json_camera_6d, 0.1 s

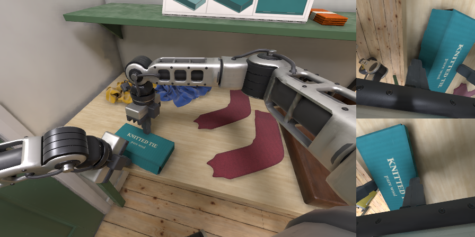R -107 40 506, -5 77 63, 43 -55 71, 0. L -157 131 449, 19 38 90, 40 -87 29, 0. Base. Head -18 45. Camera 429, 0 -71 -70
{"right": {"position": [-0.107, 0.040, 0.506], "rotation": [-0.899, -0.311, 0.307, 0.434, -0.550, 0.713], "gripper": 0.000}, "left": {"position": [-0.157, 0.131, 0.449], "rotation": [-0.899, -0.304, 0.315, 0.396, -0.872, 0.288], "gripper": 0.000}, "base": [0.000, 0.000, 0.000], "head": [-0.323, 0.778]}

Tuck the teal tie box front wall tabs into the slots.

{"right": {"position": [-0.107, 0.044, 0.508], "rotation": [-0.899, -0.311, 0.310, 0.435, -0.541, 0.720], "gripper": 0.000}, "left": {"position": [-0.157, 0.129, 0.451], "rotation": [-0.899, -0.304, 0.314, 0.395, -0.873, 0.286], "gripper": 0.000}, "base": [0.000, 0.000, 0.000], "head": [-0.324, 0.777]}
